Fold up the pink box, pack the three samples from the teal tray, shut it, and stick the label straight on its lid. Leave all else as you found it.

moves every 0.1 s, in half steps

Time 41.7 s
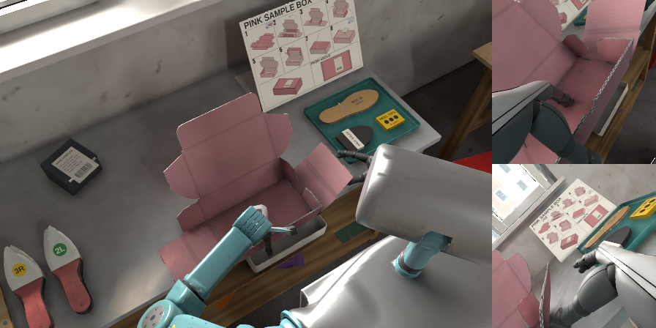C556 R563773433401510506508514599095t514492624i521602625m504602625e649749349 L507781385519597486512483402096t516508623i521395625m504393625e454736312

R472490504464486504500
R466494505468482501500t503500500
R461494506469478499500t503500500 Lm499494501
R457496509471474497500 Lm499495501
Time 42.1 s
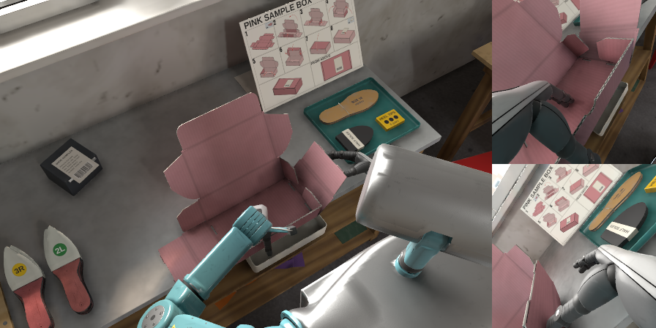C556 R555771433401509490494536593094t516493625i521602625m504602625e657736371 L507781385519597486513483402096t516508623i521395625m504393625e454736312

R457496511471474497500e490444601
R456496513471474497500t501499500
R452498514473474496500t500499500
R445498523475472496500
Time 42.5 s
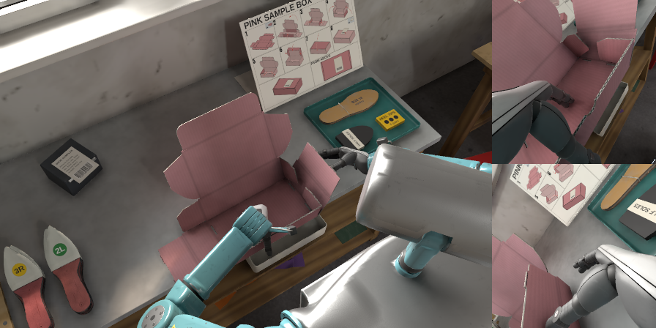C556 R546770435405506469477554581096t516491624i521602625m504602625e652727390 L507781385519597486513483402096t516508623i521395625m504393626e454736312

R436500529475470494500 Lm499494499
R430500531477470496500t500501500
R431502527478472500500
R441504511479472507500t499501500 Lm499495500
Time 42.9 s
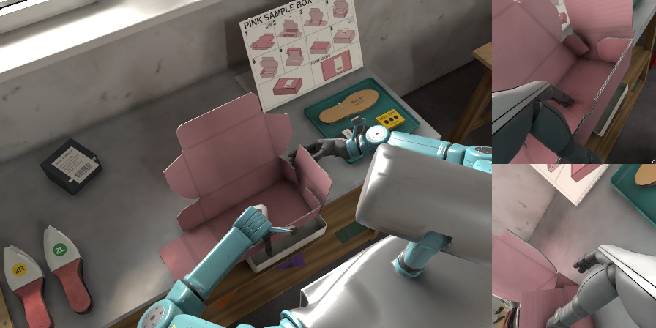C556 R533770440414499449462567564096t516492624i521602625m504602625e636727402 L507781385519597486513483402096t516508623i521395625m504393625e454736312

R453504495480474515500 Lm499495500
R457504487481476519500
R463504484483478519500
R480498479493484507500e469514497
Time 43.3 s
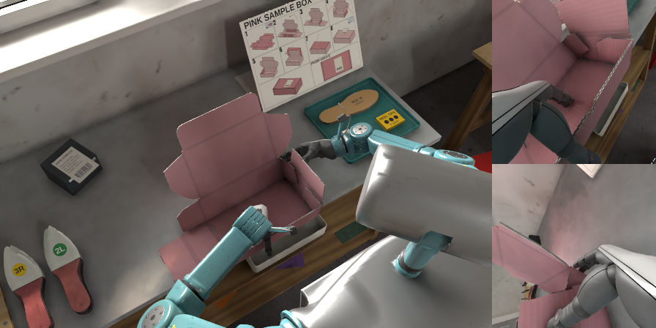C556 R525769436425481436443568547096t515491624i521602625m504602625e618733404 L507781385519597486512483402096t516508623i521395625m504393625e454736312

R500492474503490491500e522498499
R511488470507494483500m500499500e549480504 Lm499495500
R509486468509494480500
R503492479506496485500m499497500
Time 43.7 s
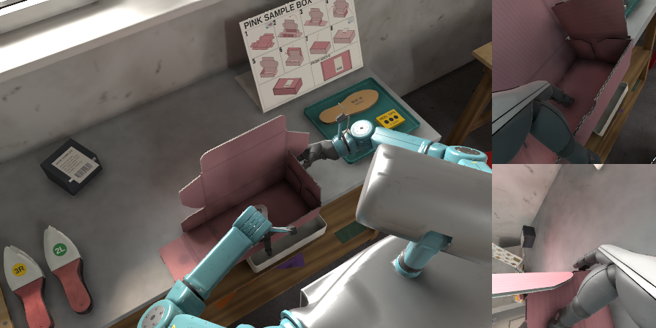C556 R527767431427492432448571548096t515492624i521602625m505604625e625730404 L507781385519597486513483402096t516508623i521395625m504393625e454736312

hold
R500502498m498494501
Rm498494501
Rm497493501
Rm497492501
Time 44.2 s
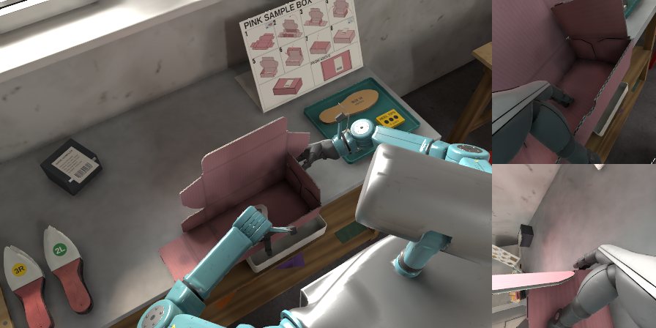C556 R527767430427495432449571549096t515492624i521602625m505605625e626729405 L507781385519597486513483402096t516508623i521395625m504393625e454736312

Lt499499500
Rm497491501
Rm497490501
hold
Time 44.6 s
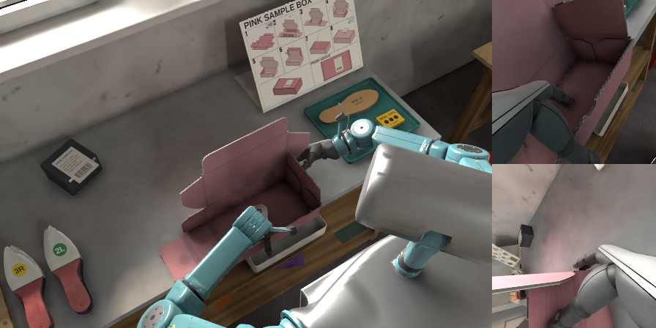C556 R527767430427495432449571549096t515492624i521602625m504604625e626729405 L507781385519597486512483402096t515508622i521395625m504394625e454736312

Rt501501500m498490501 Lm499495500
Rm498490501
Rm498489501
hold
Rt501502500
Rt501503500m498489501
Rt501505501 Lt500500501
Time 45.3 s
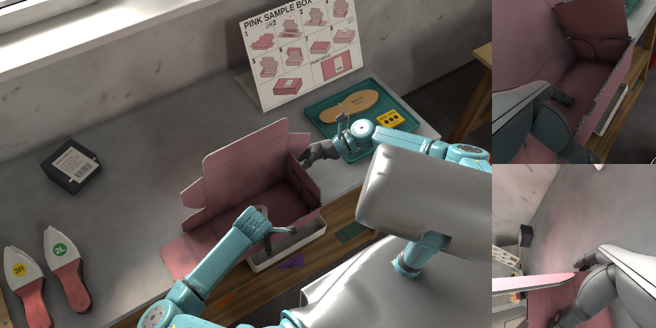C556 R527767430427495432450571549095t516492624i521602625m504603625e626729405 L507781385519597486512483402096t515508622i521395625m504394625e454736312

hold
hold
Rm499489501 Lt501498500m498494501
hold
Rt500502500 Lt501499500
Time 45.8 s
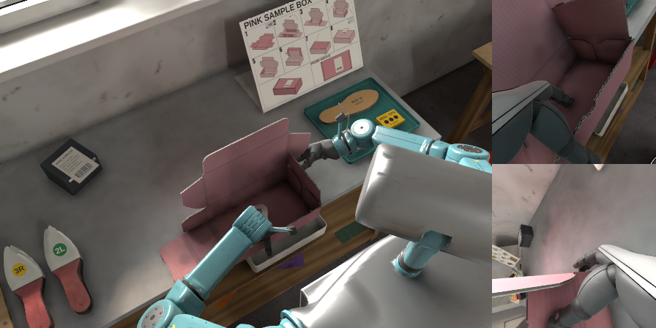C556 R527767430427495432450571549093t516495624i521602625m504602625e626729405 L507781385519597486512483402096t516508623i521395625m504395626e454736312

hold
Lm498493499
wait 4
Rm500490501 Lm498492500
Rt499502500
Lm497492499
hold
hold
hold
Rm499490501
hold
hold
Lm498492500
hold
Lt499500500
Rt500501501 Lm498491499
hold
R497500494501502496500
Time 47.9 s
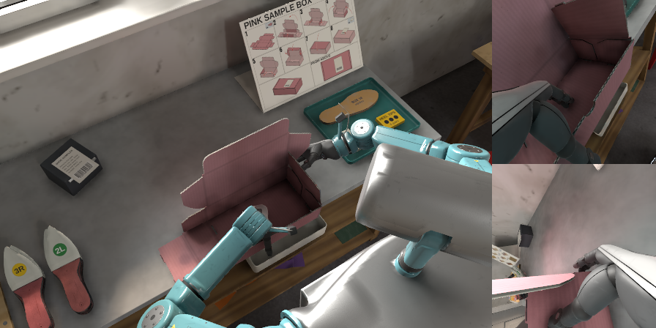C556 R527767430427495432450571549091t515495624i521602625m504601625e626729405 L507781385519597486512483402096t515508623i521395625m504394625e454736312

R494498489510512488500 L499518494
R491498483519520481500m498491501 L499518492t500499500
R491500481523522480500t500501500 L499518492m498491499
R491500481524518486500 L499518492t500502500m498491499
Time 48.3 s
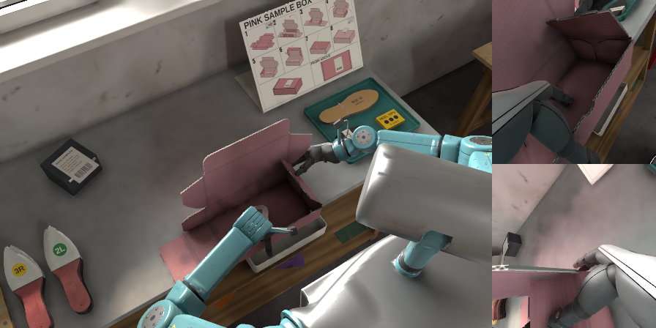C556 R525767428419514443466568565089t516496625i521602625m504599626e633723406 L507781385519597485512483402096t515507623i521395625m504393625e454736311

R492502485521514491500m499494500 Lt500504500
R494504487517510493500m499495500 Lt500504500
R494506487517508493500
R494506487519508495500m500496500e503490504 Lt500501500
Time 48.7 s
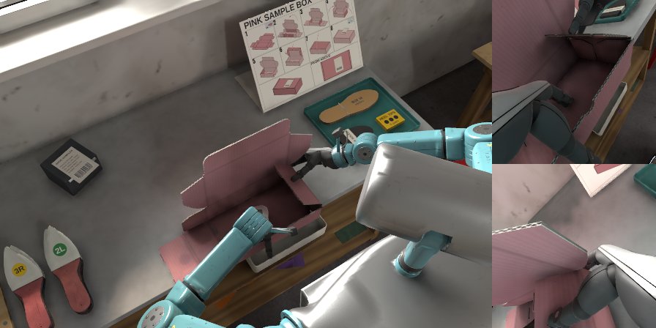C556 R524768426416525452474559576089t517497625i521602625m503599626e634716410 L507781385519597485512483402096t515512623i521395625m504392625e454736311

R494508485520506497500e511528482 Lm498493500
R494510485522506497500t498500500m500497500e513556466
R494512489528506496500e511562458
R496514488534506495500t497500500e507558456 Lm499494500
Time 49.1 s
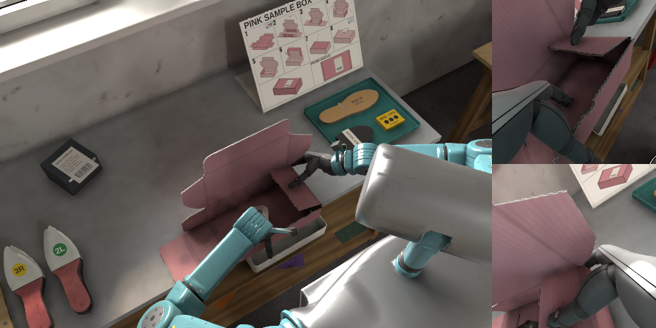C556 R523770424415535461479545587089t518497625i521602625m504600625e637724404 L507781384519597486512483402096t515513623i521395625m504392625e454736311

R498516490536502494500m499497500
R499516492537498492500t496500500m499498500
R500514498528506487500 Lm498495500
R503508506513524480500i500498501m500500499
